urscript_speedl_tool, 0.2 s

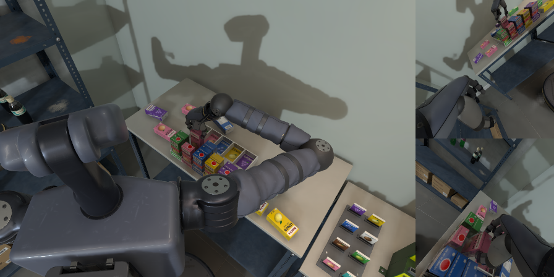R -49 733 644, 0 100 0, -77 0 64, 27, tips 14 17 124, 14 74 125, 7 45 64, -10 42 58, -22 41 52. L -570 696 527, 0 100 0, -69 0 -73, 37, tips 15 -11 124, 15 -83 125, 6 -43 74, -10 -40 66, -22 -39 59. Camera 877, -1 77 64, 100 1 0

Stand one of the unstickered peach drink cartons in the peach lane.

speedl(in_tool([0.005, 0.000, 0.001, 0.00, 0.00, 0.00]), a=5) # right
rq_move(222) # right
set_thumb([0.000, 0.000, 0.000]) # right
set_index([0.000, 0.000, 0.000]) # right
set_middle([0.000, 0.000, 0.000]) # right
set_ring([0.000, 0.000, 0.000]) # right
set_little([0.000, 0.000, 0.000]) # right
speedl(in_tool([0.000, 0.000, 0.000, 0.00, 0.00, 0.00]), a=5) # left
rq_move(157) # left
set_thumb([0.000, 0.000, 0.000]) # left
set_index([0.000, 0.000, 0.000]) # left
set_middle([0.000, 0.000, 0.000]) # left
set_ring([0.000, 0.000, 0.000]) # left
set_little([0.000, 0.000, 0.000]) # left
